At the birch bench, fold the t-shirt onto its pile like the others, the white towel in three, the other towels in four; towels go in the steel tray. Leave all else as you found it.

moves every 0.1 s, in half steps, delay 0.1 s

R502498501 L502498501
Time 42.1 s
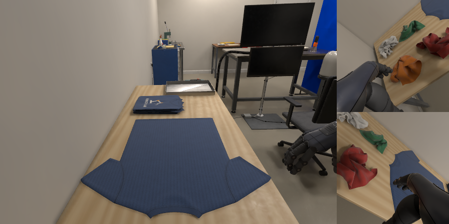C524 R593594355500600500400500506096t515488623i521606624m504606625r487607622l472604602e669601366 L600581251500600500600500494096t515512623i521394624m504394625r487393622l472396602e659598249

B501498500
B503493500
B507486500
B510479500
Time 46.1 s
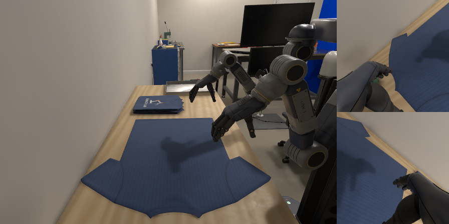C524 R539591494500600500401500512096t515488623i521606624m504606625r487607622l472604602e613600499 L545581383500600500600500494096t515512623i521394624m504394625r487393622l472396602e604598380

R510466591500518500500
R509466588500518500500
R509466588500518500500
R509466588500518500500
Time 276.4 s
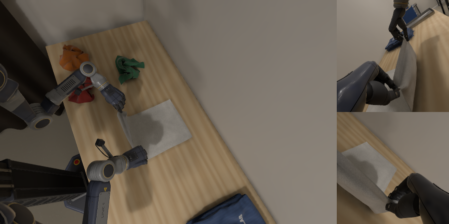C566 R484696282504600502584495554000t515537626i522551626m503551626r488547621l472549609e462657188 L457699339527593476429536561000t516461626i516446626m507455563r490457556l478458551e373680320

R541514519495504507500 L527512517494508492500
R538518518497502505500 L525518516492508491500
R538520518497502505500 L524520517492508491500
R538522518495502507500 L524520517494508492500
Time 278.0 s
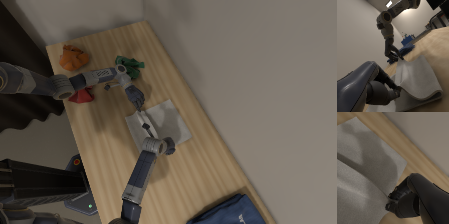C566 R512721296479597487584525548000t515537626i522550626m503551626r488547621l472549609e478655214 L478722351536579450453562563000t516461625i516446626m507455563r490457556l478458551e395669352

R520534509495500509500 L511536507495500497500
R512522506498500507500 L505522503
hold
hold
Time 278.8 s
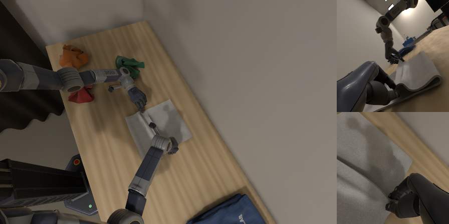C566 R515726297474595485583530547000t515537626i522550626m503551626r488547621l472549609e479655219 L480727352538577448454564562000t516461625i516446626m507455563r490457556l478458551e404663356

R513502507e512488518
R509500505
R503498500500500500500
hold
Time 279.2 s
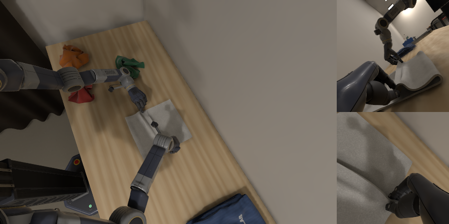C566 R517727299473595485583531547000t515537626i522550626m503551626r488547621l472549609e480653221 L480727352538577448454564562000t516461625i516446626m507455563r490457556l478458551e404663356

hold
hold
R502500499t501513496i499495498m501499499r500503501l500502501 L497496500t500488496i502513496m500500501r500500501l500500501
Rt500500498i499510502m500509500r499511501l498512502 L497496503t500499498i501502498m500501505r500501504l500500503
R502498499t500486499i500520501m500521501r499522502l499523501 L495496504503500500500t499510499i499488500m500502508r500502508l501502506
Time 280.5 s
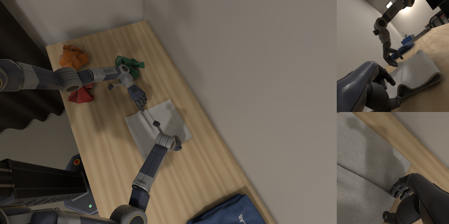C566 R520725299474596486584529546040t515519625i521574625m504574626r487575621l473577609e481652222 L479726355536580452452560564015t515474624i515432625m507456573r490459566l478461560e400665356

R505484503505498491500 L490486516505498503500
R507482502504500492500 L491486517507496505500m499501501
R507480502505500493500 L493484516507494505500
R508476504505500491500 L499478511506488508500
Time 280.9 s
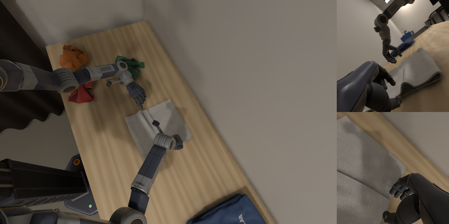C566 R522722300480597489585522548040t515519625i521574625m504574626r487575621l473577609e481652220 L478723360535583456449556565015t515474624i515433625m506457574r490459566l478461560e396667356

R508474504505500491500 L504472505509480511500
R508470504504500492500 L507466499512476511500
R508468504504500492500 L507462497512474511500e459524471
R508468504504500492500 L510462497510472512500e467518475
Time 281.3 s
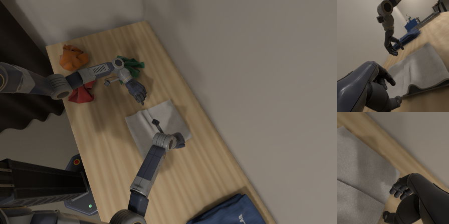C566 R524716302487599492586515548040t515519625i521574625m504574626r487575621l473577609e481652218 L479717361534589469433546559014t515474624i516433625m506457574r490459566l478461560e387672350

R508468504507500492500 L510462497509472511500
R509468505507500492500e508490494 L510464497512474511500
R508472504504500492500e507488497 L509466498512476511500
R503482503 L506478498505484506500
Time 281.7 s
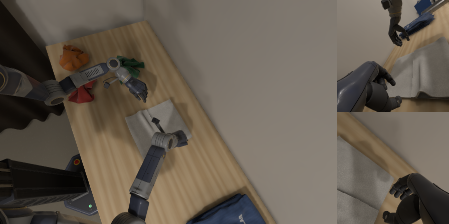C566 R526709303493600496587508549040t515519625i521574625m504574626r487575621l473577609e482650217 L482709361530594482419535547014t515474624i516433625m506457574r490459566l478461560e382675344

L502492499
hold
hold
hold
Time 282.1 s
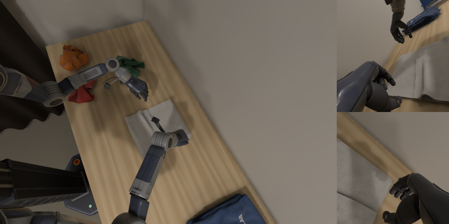C566 R527709303493600496587508549040t515519625i521574625m504574626r487575621l473577609e482650217 L482708361530594483418534545014t515474624i516433625m506457574r490459566l478461560e382675344

hold
L500498497
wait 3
Lt500501500i499498500m500500501
Lt500509502i500489502m500499511r500500503l501500501
Lt500522502i501479502m499490532r499499525l501502514
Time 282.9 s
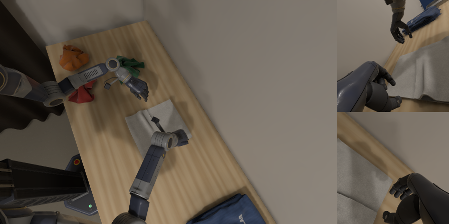C566 R527709303493600496587508549040t515519625i521574625m504574626r487575621l473577609e482650217 L482708361530594483418534545015t515475624i515432626m506457575r490459566l478461560e382675344

Lt500532500i504471500m498462547r496474551l499490538
Lt500528497i504476497m498440538r496448552l494460547
Lt500518497i505482497m499447519r498437529l490438529
Lt500508498m500471503l492446506
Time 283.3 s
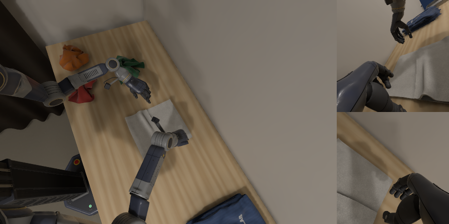C566 R527709303493600496587508549040t515519625i521574625m504574626r487575621l473577609e482650217 L482708361530594483418534545086t515507624i519401626m504412625r486425622l476440606e382675344

Lm500490499l498470493
Li500499500r501493499l502489495
Rt500499500i500501500m500501500r500501500l500501500 Lt500499500i500503501m500501500r500501500l502501500
R504500502502500499500t500495500i500505500m500505500r500505500l500505500 L510502500501492502500t500490501i500515501m500511500r500511500l501508504
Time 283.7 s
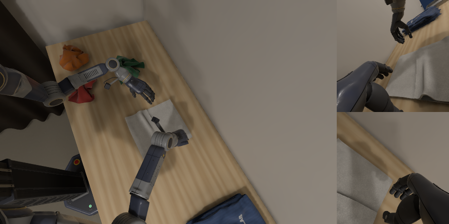C566 R527709303493600496587508549040t515519625i521574625m504574626r487575621l473577609e482650217 L482708361530594483418534545096t515512623i521394624m504394625r488394622l472398604e382675344

R512504508 L525506503501480507500t500484501i500515501m500512500l500508504
R518508513 L535508502500472510500t500485501i500512500m500512500r500511500l500506503
R521510514500502497500 L538508506502470512500t500487500i500511500m500512500r500511500l500510502
R520508512 L537508504502472512500t500488500i500511500m500512500r500511500l500511502
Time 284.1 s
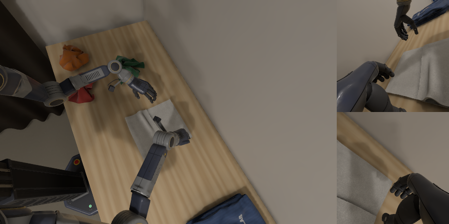C566 R530710306494600497587507549049t515514625i521579625m504579626r487580621l473582609e483649221 L488710362527596488410529532072t515496624i521411625m504407625r487408622l472406608e385675344

R519508511502500496500 L537508504500472510500t500494500i500504500m500511500r500510500l500507501
R517508512 L538506503502470509500t500496500i500504500m500505500r500505500l500504500
R517508512 L538508503502470509500t500501500i500501500m501500500r500503500
R518506513503500497500 L537508504500472510500t500495500i500504500m500499500l500502500
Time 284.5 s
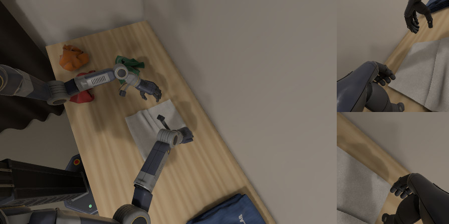C566 R534712309496600497587505549050t515514625i521579625m504579626r487580621l473582609e484649225 L497712363521598494403521511054t515488624i521419626m504419625r487419622l472417609e390673345

R520508512 L538508506500472510500t500498500i500501500m500502500
R520508512500502497500 L537508504502470509500t500496500i500502500
R518508513500502497500 L537508504502470509500t500501500i500499500
R517508512 L538506506500470510500t500501500
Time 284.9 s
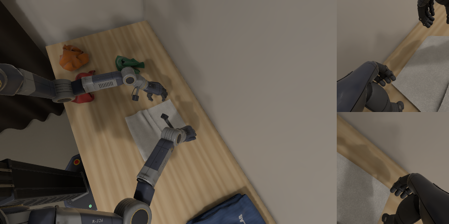C566 R539714312497600498588503548050t515514625i521579625m504579626r487580621l473582609e484648230 L505715365514599498401514490049t515485624i521421626m504420625r487420622l472418609e398671347

R518508513503500497500 L538508503500472510500t500501500i500499500
R518508513502500496500 L538508503500472510500
R519508511 L537508504500470510500
R520506512500500497500 L538508506500470510500
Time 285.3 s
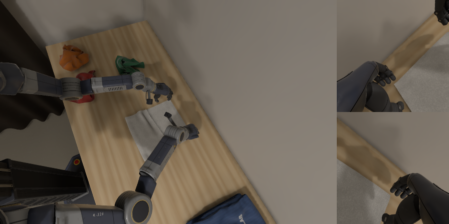C566 R544717315499600499588501548050t515514625i521579625m504579626r487580621l473582609e485647235 L514717366506600499405505468051t515486624i521420626m504420625r487420622l472418609e409665347

R518506513503502497500 L537508504502472509500
R512504508 L525502503502480506500
hold
L499498498
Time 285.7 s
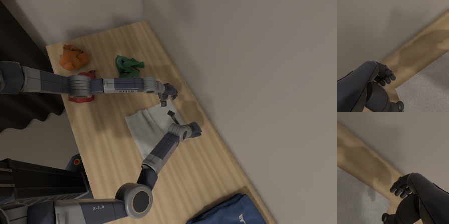C566 R548718317500600500588500547050t515514625i521579625m504579626r487580621l473582609e484646239 L520718368500600500412500452051t515486624i521420626m504420625r487420622l472418609e419660346

hold
hold
R497500500 L497498500
R492500496t500495500i500505501m500505500r500505500l500505500 L491498495t500506500i500494500m500494500r500494500l500494500
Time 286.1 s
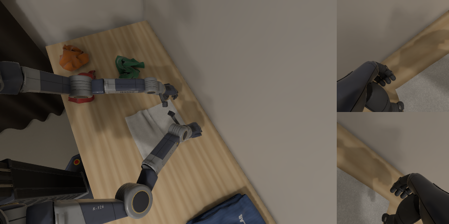C566 R548718317500600500588500547050t515514625i521579625m504579626r487580621l473582609e484646239 L520718367500600501412500453051t515486624i521420626m504420625r487420622l472418609e419660346

R473500488498498501500l500504500e502504478 L468500482498500501500t500513500i500487500m500487500r500487500l501491499
R455500479i500504500l500504500e500510462 L448500470
R447500476498500501500l500501500e495516458 L440500463498500501500
R449500474 L440500463500500503500l500498500
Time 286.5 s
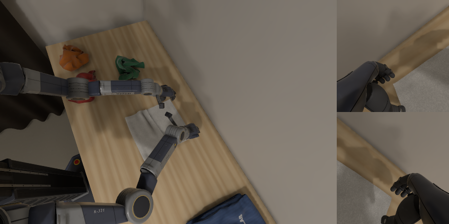C566 R541719315499600500588501548059t515510625i521584626m504584626r487584621l473587609e484648231 L513718363500600500412500453074t515497625i521408626m504409625r487408622l473409608e409667344

R450502476498500504500 L441502465498500504500
R451502478 L443502467l500498499e454524488
R450504479 L443502467498500504500l499498499
R450504479497500503500 L443502467
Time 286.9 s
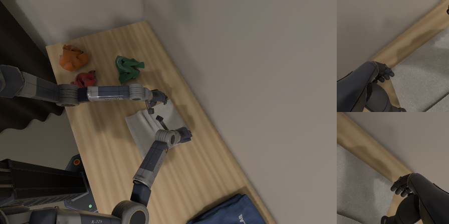C566 R531719309498600499588502548060t515509625i521584625m504584626r487584621l473587609e481653223 L500719355498600499412498452076t515499624i521408626m504408625r487407622l473408608e398673340

R453502479 L444504468497500503500l500500501
R458506480500498503500e488510479 L448506470
R466512483500498503500 L460512476500500503500l501500500
R476518489 L472520481l500499500
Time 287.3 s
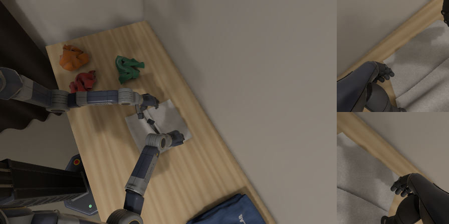C566 R521720305496600498588504548060t515509625i521584625m504584626r487584621l473587609e477656218 L489720348497600497412496452077t515499624i521408626m504408625r487407622l473408608e388677334

R485526494498500501500 L483526491
R492530499 L489530496
R494532499 L492530496
R496528498 L492526496
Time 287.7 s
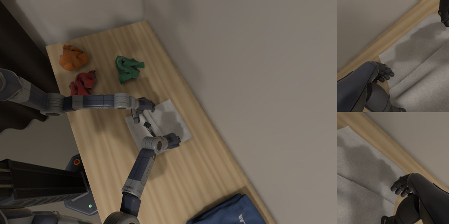C566 R519726304496600497588505548060t515509625i521584625m504584626r487584621l473587609e475658218 L486726346495600498412495452077t515499624i521408626m504408625r487407622l472406607e386678331

R497514497 L493516498
L497504500
hold
R497498500
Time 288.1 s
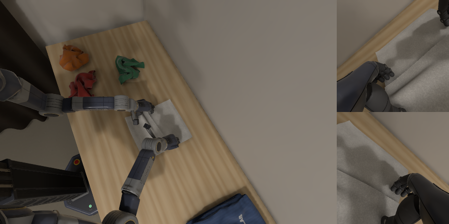C566 R518729304496600497588505548060t515509625i521584625m504584626r487584621l473587609e474659218 L485729346496600498412495452077t515499624i521408626m504408625r487407622l472406607e385678331

hold
R497500500 L499500498
L499502498
R499500498
R499500498 L497502500
R499502498 L497504500
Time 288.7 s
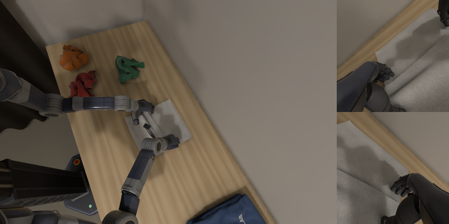C566 R518730303496600497588505548060t515509625i521584625m504584626r487584621l473587609e474659218 L485730346496600498412495452077t515499624i521408626m504408625r487407622l472406607e385678331

hold
L497502500
R497500500 L497502500
hold
hold
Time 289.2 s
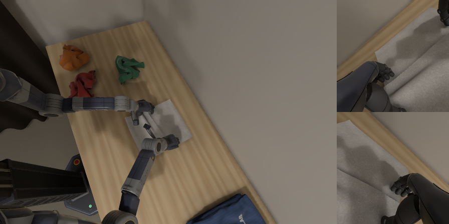C566 R518730303496600497588505548060t515509625i521584625m504584626r487584621l473587609e474659218 L485730346496600498412495452077t515499624i521407626m504407625r487407622l472406607e385678331

Rt500498500i500502500m500502500r500502500l500501500 Lt500502500i500498500m500498500r500498500l500498499
Rt500490500i500510500m500512500r500510500l500506498 L497502500t500510500i500489499m500488500r500491500l500492496
R493500498t500484500i500518500m500523499r500518500l500512495 L495502497t500515498i500487498m500482499r500487500l500490495
R492500496t500478497i500516499m501528497l500512495 L493502498t500514497i499488498m500482499
R493500495t500485498i500509499m501524497r501509500l500510496 L493502498i500492498m500486499
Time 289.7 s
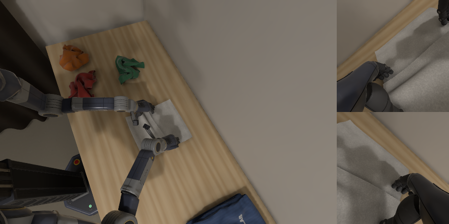C566 R517730303496600497588505548094t515494624i521602626m504604625r487600622l472598605e473660218 L484731346496600498412495452096t515512623i521395624m504393625r487395622l472397603e384678330

R495500497t500493498i500505498m501515496r500506500 L493502498t500501500i500499500
R493500498t500499500m500507498l500504498 L493500498t500498501m500497500
R493500498m500498500r500503500 L493500498i500503501m500500499
R493500498m499490503 L492502496m500502500
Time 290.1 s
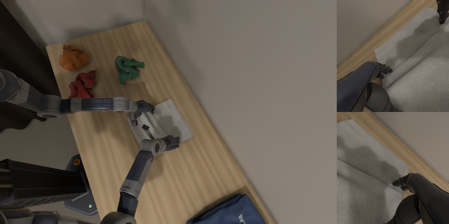C566 R516730302496600497588505548096t515487623i521603625m505618622r487607622l472604603e473660217 L483731345496600498412495452096t515513623i521393624m504385624r487394622l472396602e383679330

R492500496m499489503 L492500496m500505501
R492500496i501505498 L492500496m500506501
R492500496i501506498m500495501 L493502498m500507501
R492502496m500495501 L496502498m500506501
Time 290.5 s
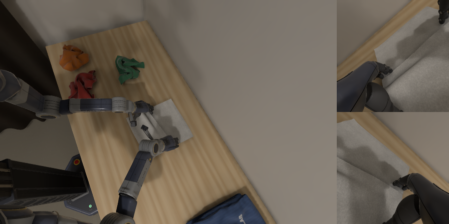C566 R515730302496600497588505548096t515488623i521604625m504609625r487607622l472605602e472661216 L482731344496600498412495452096t515512623i521394624m504389624r487394622l472396602e382679329

R492502496 L496504498m500506502
R492500496i500499500m500496501 Lm500506502
R492500496 L496502498m500506502
R492502496m500497501 Lm500507502
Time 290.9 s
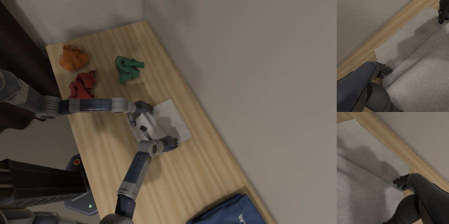C566 R514730301496600497588505548096t515488623i521606624m504606625r487607622l472605602e471662215 L482731344496600498412496452096t515512623i521394624m504391625r487394622l472396602e382679329

hold
R496502498 Lm500506501
Lm500506501
Rm501496501
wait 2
R499486498t500506502i500489502m500492501r500494500l500496502 L500490500497500503500t500495501i500510501m500508500r500505500l500504502
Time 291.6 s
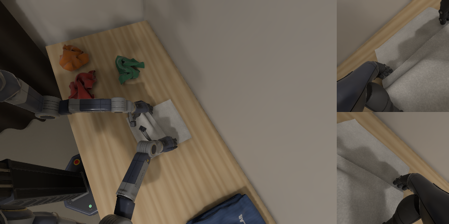C566 R514731301496600498588504548096t515488623i521606624m504607625r487607622l472605602e471662215 L482731344496600498412496452096t515512623i521394624m504394625r487394622l472396602e382679328

R501472502500502503500t500512501i500483501m500487500r500488500l500491505 L503474503t500488501i500516501m500512500r500511500l500509504
R509466505t500511501i500485501m500489500r500488500l500492504 L509466508t500486501i500515501m500511500r500511500
R512468508t500511500i500488500m500489500r500488500l500494503 L516468510500500503500t500487500i500512500m500512500r500511500
R522474511t500511500i500489500m500488500r500488500l500492503 L527474517t500488500i500512500m500512500r500511500l500508503
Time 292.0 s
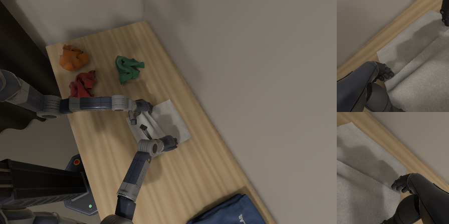C566 R515725302495600497588506547078t515499624i521589625m504594625r488595622l472596606e473660215 L483726345495600497412494452076t515500624i521410625m504406626r487405622l472404606e385678331

R531480513t500512500i500495500m500488500r500488500l500492503 L537480524t500488500i500505500m500512500r500511500l500513503
R539486517t500511500i500495500m500495500r500495500l500490502 L547486529t500494500i500505500m500505500r500511500
R543488519t500503500m500495500r500495500 L553490534t500496500m500504500r500504500l500507501
R543490519500500500500t500503500e529474533 L553490537t500499500i500502500m500501500r500504500
